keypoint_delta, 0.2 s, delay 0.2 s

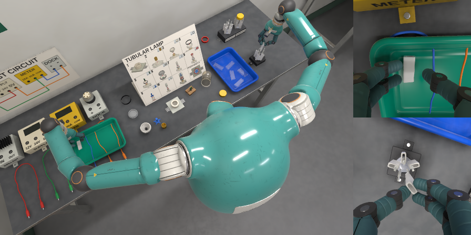R 457 946 852, -9 100 3, -77 -9 63, 2, tips 0 -10 145, 12 10 146, -12 7 146. L -572 1031 305, -1 100 0, 92 1 40, 28, tips 0 23 146, 12 -22 147, -12 -22 146. Base. Camera 1074, -4 92 39, 100 5 0

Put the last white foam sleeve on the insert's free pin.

R500500500497499503503500497t500501500i500498499m500500500 L498522499505500501497500497t500500500i500500500m500500500
